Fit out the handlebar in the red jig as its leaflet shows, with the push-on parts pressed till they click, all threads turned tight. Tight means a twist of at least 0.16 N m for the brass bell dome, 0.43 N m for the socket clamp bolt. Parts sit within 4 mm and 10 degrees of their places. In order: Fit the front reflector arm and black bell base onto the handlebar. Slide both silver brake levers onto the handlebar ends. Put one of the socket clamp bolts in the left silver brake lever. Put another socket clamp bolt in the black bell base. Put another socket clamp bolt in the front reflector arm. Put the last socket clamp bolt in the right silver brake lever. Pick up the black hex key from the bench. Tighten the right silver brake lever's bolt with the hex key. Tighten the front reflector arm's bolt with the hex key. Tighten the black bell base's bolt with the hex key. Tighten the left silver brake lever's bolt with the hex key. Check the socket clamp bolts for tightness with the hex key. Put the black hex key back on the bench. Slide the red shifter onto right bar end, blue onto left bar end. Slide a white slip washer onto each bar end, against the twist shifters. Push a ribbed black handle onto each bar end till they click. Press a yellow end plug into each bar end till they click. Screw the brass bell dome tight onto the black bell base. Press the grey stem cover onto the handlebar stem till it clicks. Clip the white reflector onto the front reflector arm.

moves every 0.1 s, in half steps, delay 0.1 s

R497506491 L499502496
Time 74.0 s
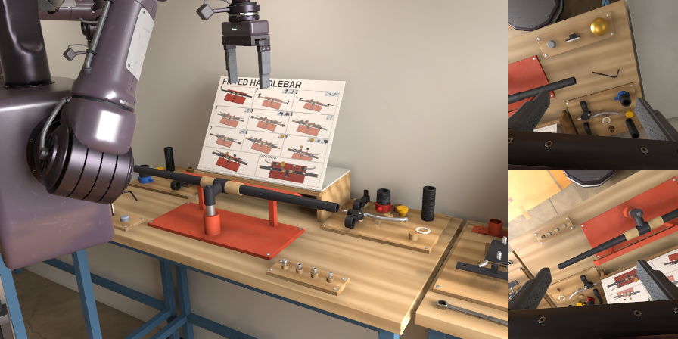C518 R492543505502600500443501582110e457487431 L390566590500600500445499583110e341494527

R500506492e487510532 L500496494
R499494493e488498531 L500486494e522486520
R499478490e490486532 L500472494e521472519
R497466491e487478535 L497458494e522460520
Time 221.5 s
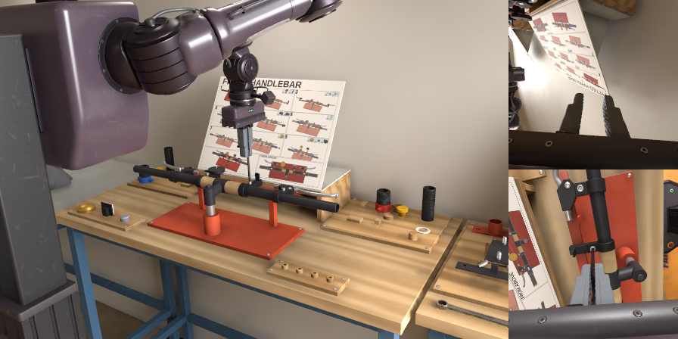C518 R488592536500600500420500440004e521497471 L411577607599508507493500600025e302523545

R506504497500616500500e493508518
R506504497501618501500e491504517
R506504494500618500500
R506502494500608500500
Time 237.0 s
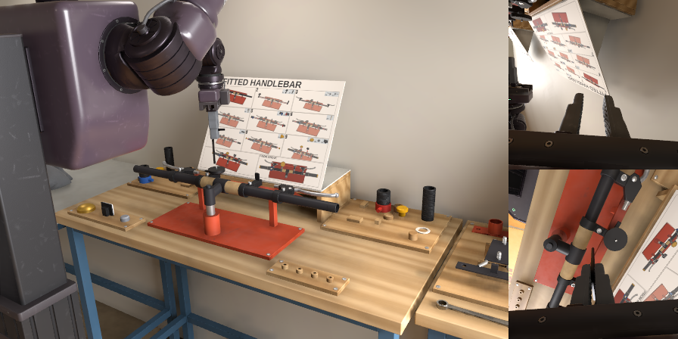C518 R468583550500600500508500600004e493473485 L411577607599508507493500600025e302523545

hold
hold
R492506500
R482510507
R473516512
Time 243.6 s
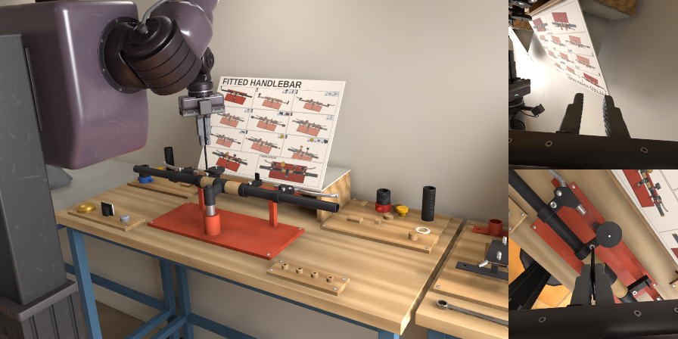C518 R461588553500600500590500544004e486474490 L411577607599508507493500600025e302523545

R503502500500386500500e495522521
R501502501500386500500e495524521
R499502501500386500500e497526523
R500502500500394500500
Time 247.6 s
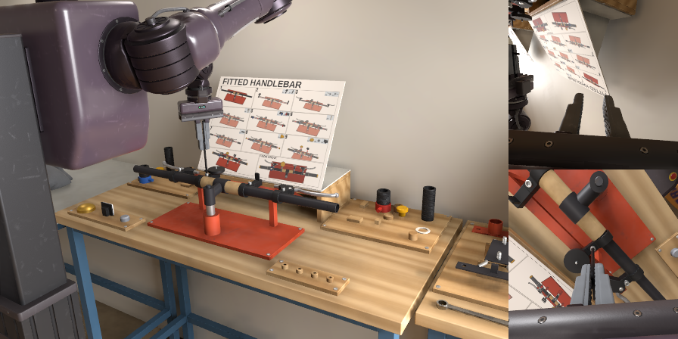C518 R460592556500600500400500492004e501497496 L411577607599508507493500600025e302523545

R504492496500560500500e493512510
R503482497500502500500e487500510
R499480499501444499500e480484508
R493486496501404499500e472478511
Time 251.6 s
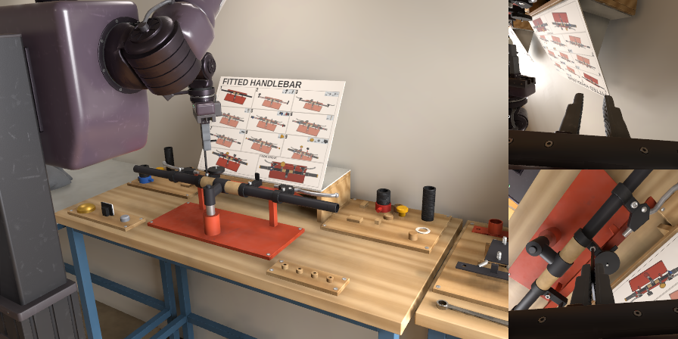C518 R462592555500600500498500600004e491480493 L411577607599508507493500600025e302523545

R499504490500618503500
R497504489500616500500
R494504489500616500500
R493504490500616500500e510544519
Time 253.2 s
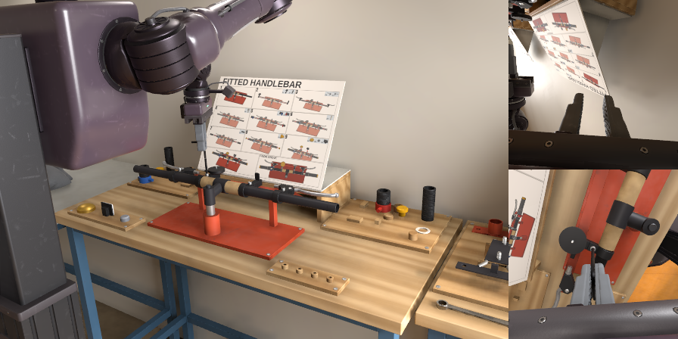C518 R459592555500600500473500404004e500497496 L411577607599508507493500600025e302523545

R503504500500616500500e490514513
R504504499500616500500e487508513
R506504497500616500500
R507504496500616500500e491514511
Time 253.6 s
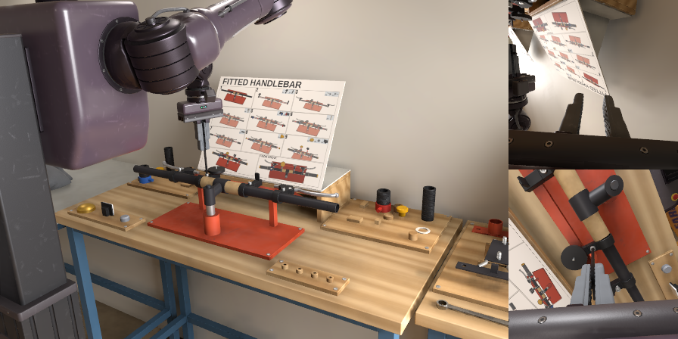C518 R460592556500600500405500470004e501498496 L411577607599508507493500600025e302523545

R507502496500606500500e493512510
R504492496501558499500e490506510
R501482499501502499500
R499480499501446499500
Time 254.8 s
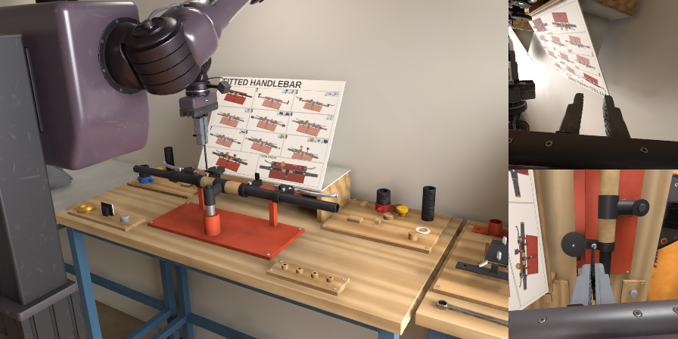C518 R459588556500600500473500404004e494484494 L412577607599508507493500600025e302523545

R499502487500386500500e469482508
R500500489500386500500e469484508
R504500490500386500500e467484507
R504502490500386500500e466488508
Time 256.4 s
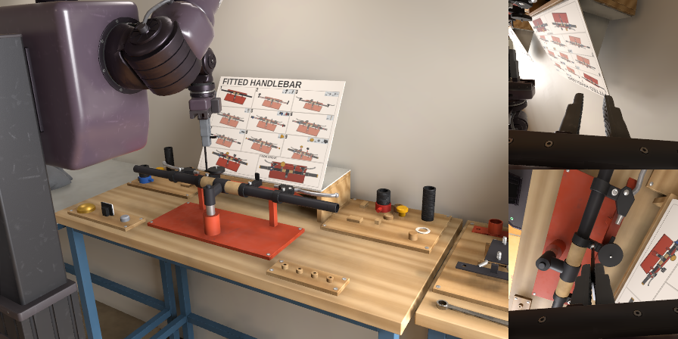C518 R462589555500600500493500600004e486475492 L411577607599508507493500600025e302523545

hold
R500500494500496500500e500522520
hold
hold
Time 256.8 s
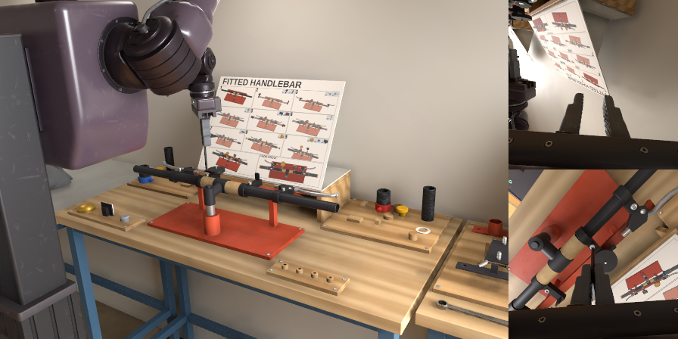C518 R462589555500600500473500596004e486475492 L411577607599508507493500600025e302523545

R500508494
R500514494
R500518494
R500516494e504534524
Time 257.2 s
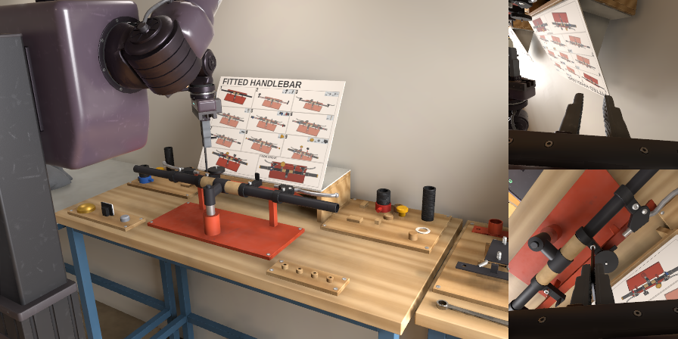C518 R462591555500600500473500596004e486476493 L411577607599508507493500600025e302523545

R500510494
hold
hold
hold
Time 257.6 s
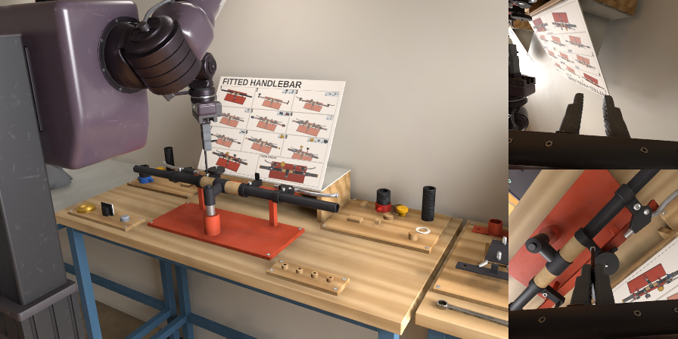C518 R462592555500600500473500596004e488478493 L411577607599508507493500600025e302523545

R500504492500550500500
R500504489500598500500
R499504487500616500500
R497504489501618501500
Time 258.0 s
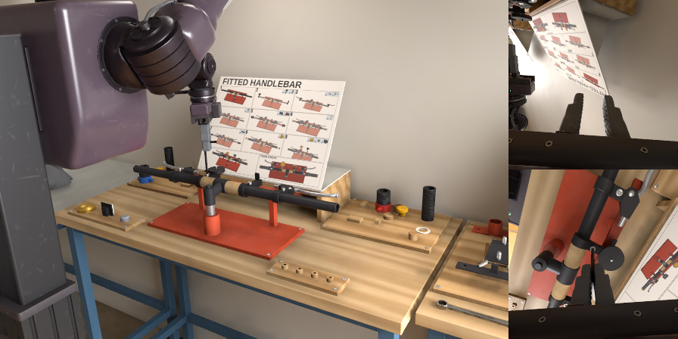C518 R462592554500600500519500598004e491480493 L411577607599508507493500600025e302523545

R496504490501618501500
R494504489499618501500
R493504490499618501500e510546519
R492504491500618500500e505542517
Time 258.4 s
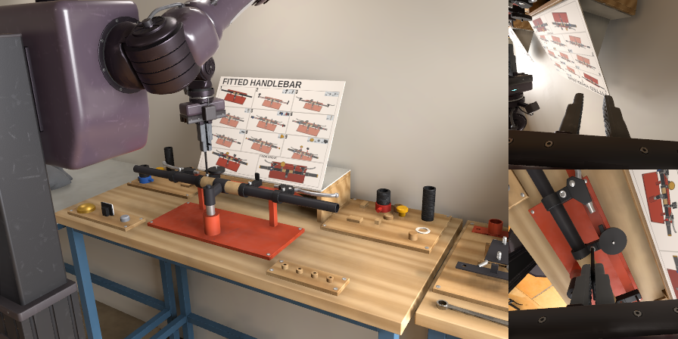C518 R461592553500600500593500536004e499489494 L411577607599508507493500600025e302523545

R492504494500616500500e504544518
R493504496500616500500e504544518
R492504497501616501500e501544518
R493504498501616501500e494530517
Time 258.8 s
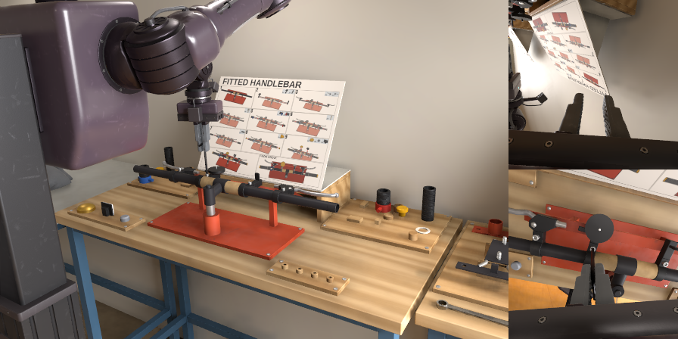C518 R459592553500600500587500451004e501496495 L411577607599508507493500600025e302523545

R494504500500616500500e488520517
R496504501500618500500e483510517
R497504503500618500500e483510517
R499504501500616500500e484510515
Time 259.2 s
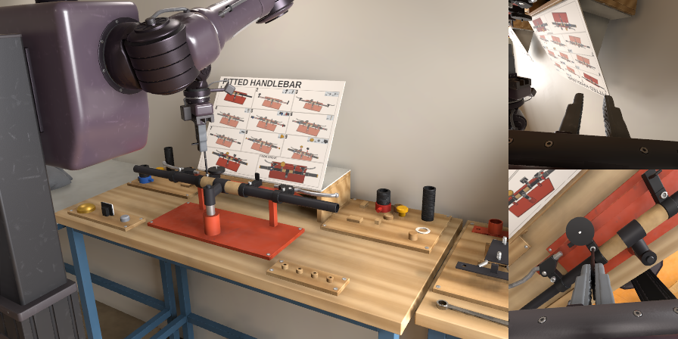C518 R459592554500600500517500401004e501497496 L411577607599508507493500600025e302523545

R500504503500616500500e486510514
R501504501500616500500e489514514
R503504500500616500500e486508514
R503504500500616500500e490512513
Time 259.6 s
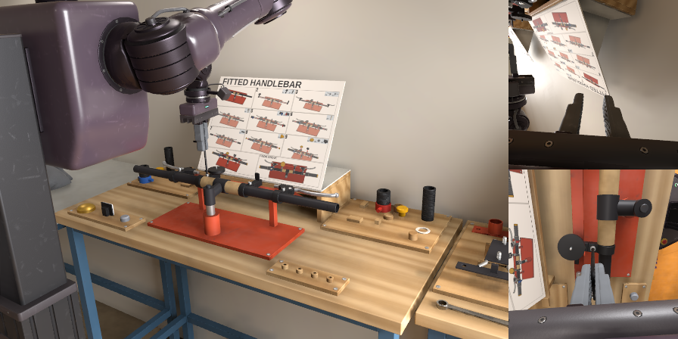C518 R459592556500600500443500418004e500498496 L411577607599508507493500600025e302523545

R504504499500616500500e490514513
R506504497500616500500e493514510
R507504496500616500500e493512510
R506502494501606499500e496516510
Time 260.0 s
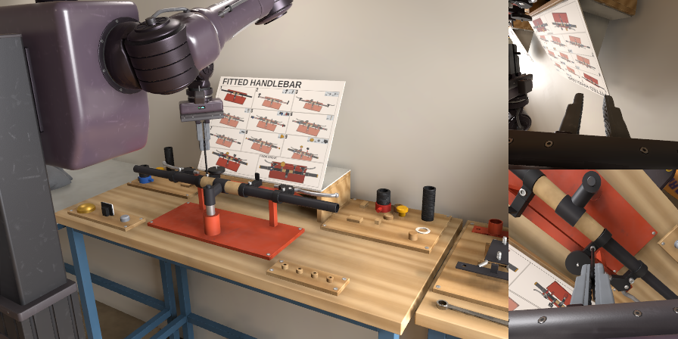C518 R460592556500600499400500503004e501498496 L411577607599508507493500600025e302523545

R504494496501560499500e493512510
R501484499500502500500
R499478499500448500500
R493484496501408499500e473476510
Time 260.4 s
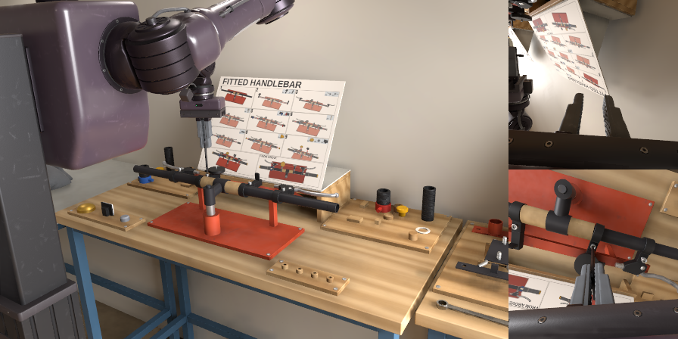C518 R461589557500600500401500511004e501496496 L412577607599508507493500600025e302523545

R490492493500392500500e470474510
R492498491500390500500e474486511
R494502491500392500500
R496502490500392500500
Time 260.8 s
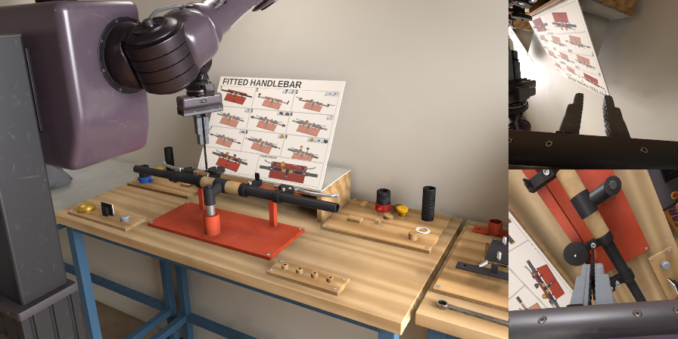C518 R459588556500600500425500434004e497490495 L411577607599508507493500600025e302523545

R497502489500390500500
R497502489500390500500e472482508
R497502489500392500500e469480508
R499502487500392500500e473484507
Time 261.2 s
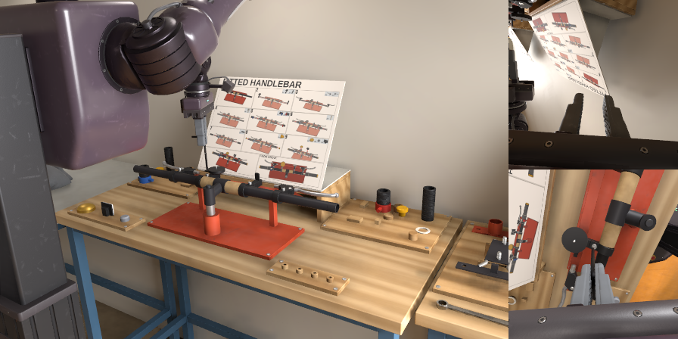C518 R459588555500600500498500400004e493483494 L412577607599508507493500600025e302523545

R500502489500390500500e472486508
R503502489500390500500e469486508
R503502489500390500500e469486508
R504502490501390501500e469490508
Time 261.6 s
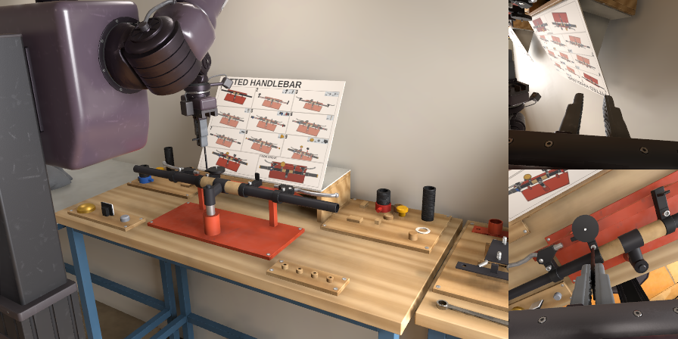C518 R459589554500600500566500425004e489478492 L411577607599508507493500600025e302523545

R506502492501392501500e481502513
R504502493500392500500e498518516
R506502494500390500500e501524518
R507502496500390500500e497520517
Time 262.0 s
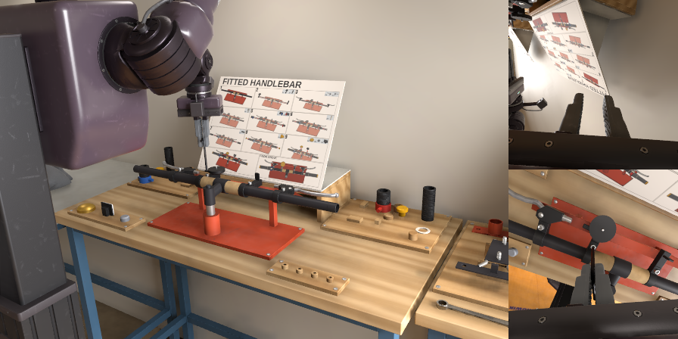C518 R460589553500600500600500509004e487475491 L411577607599508507493500600025e302523545

R506502497500392500500e498520518
R503502497500398500500e501524521
R501502496500436500500
R501502496500478500500
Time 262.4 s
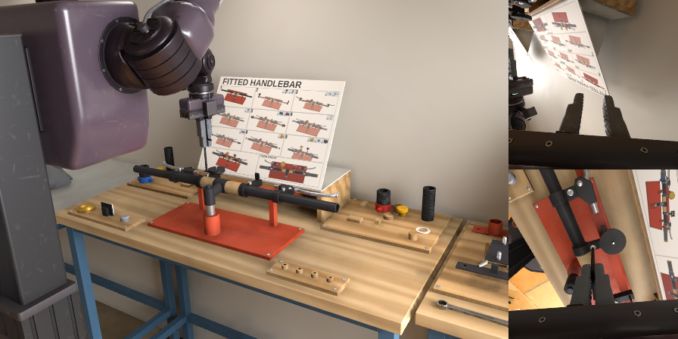C518 R461589553500600500572500570004e488475491 L411577607599508507493500600025e302523545

hold
hold
R500506494
R500512494500500500500
R500516494
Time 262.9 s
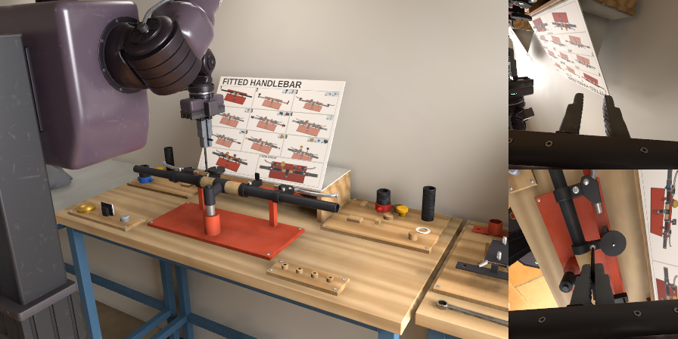C518 R461590553500600500571500571004e488475491 L411577607599508507493500600025e302523545

R499516496
R499510496
hold
hold
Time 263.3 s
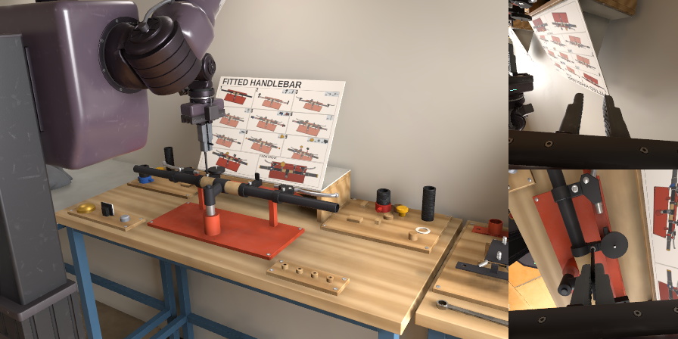C518 R461592553500600500570500571004e488477492 L411577607599508507493500600025e302523545

R497502494500546500500
R494504491500590500500
R494504491500606500500
R494504494499608501500
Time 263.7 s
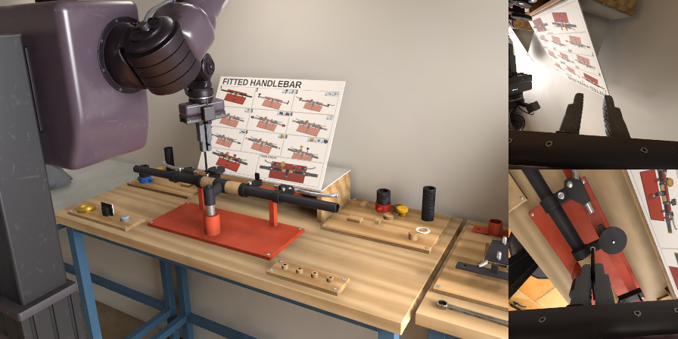C518 R461592553500600500590500544004e491479493 L411577607599508507493500600025e302523545

R494504494500608503500
R493504496501608501500e513544519
R494504497500608500500e505542520
R493502498500608500500
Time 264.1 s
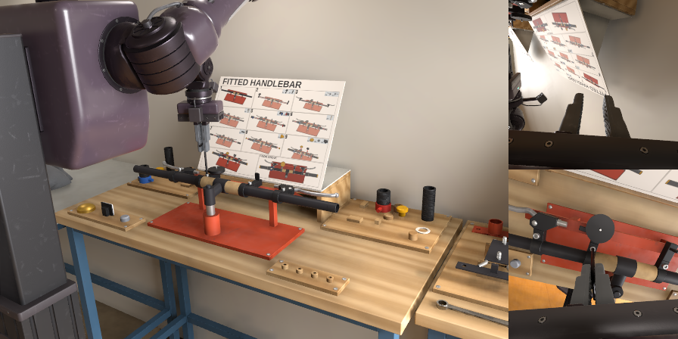C518 R459592553500600500589500455004e497488494 L412577607599508507493500600025e302523545

R494504500500608500500
R497504500499608501500
R499502501499608501500e498538518
R499502501500608500500
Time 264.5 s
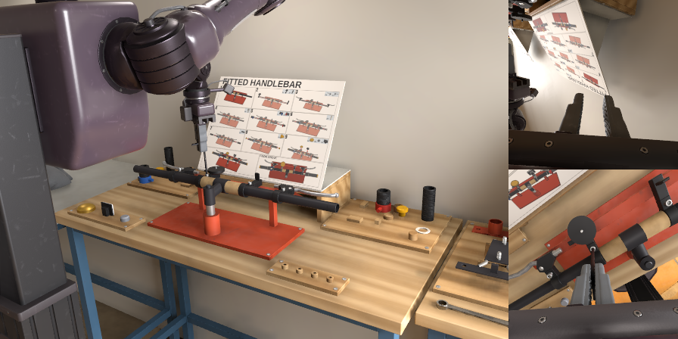C518 R459592554500600500528500404004e500495496 L411577607599508507493500600025e302523545

R500504500500608500500e491526517
R501504501500608500500e490518515
R503504500500606500500e487514515
R503504500500606500500e490514513
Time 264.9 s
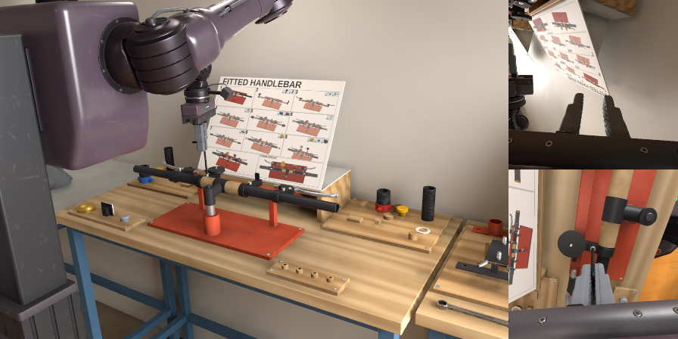C518 R459592556500600500449500414004e500498496 L411577607599508507493500600025e302523545

R504504499500608500500e486504511
R506502497500608500500
R506502497500606500500e490512513
R507502496500598500500e489508511
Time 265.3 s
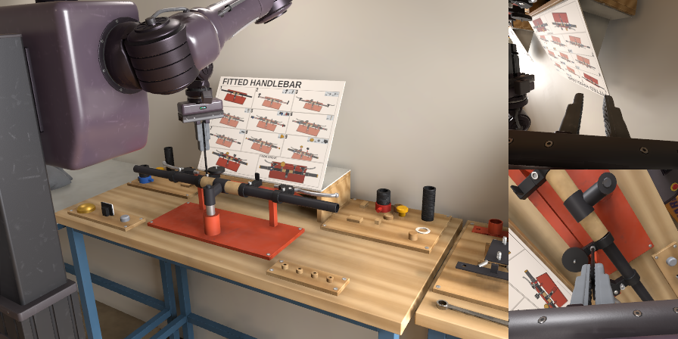C518 R460592556500600500402500479004e501498496 L411577607599508507493500600025e302523545

R504492496500554500500
R503482497501508499500
R500484497
R497494494500496500500
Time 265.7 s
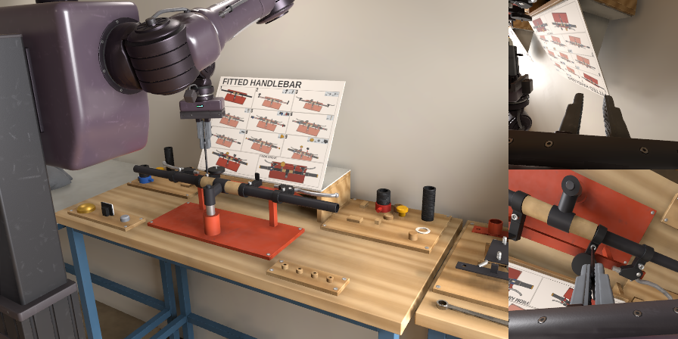C518 R461590557500600500401500510004e501496495 L412577607599508507493500600025e302523545

hold
hold
R499500496500490500500
R497498494500476500500
